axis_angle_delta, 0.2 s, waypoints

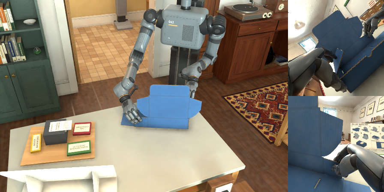R 697 -65 854, 10 68 -73, 92 21 32, 0, tips 17 38 123, 24 52 125, 6 51 122, -13 48 120. L 493 155 892, 49 6 -87, -87 -7 -49, 87, tips 17 4 124, 28 -99 124, 6 -99 125, -13 -40 67. Base. Camera 1755 355 1829, -76 -28 -58, -36 93 1

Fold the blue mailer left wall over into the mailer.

right position: 0.0 0.0 -1.0; rotation: -0.61 0.79 0.08 0.6; thumb: 0.3 2.9 -1.4; index: -0.2 -2.7 -1.6; middle: 0.0 -0.8 -0.4; ring: 0.0 -0.4 -0.2
left position: 0.4 -0.3 -0.3; rotation: 0.10 -0.25 0.96 4.2; gripper: 7.6; thumb: 0.0 -0.9 0.1; index: -0.1 0.6 0.0; middle: 0.0 0.4 0.0; ring: 0.0 0.0 0.0
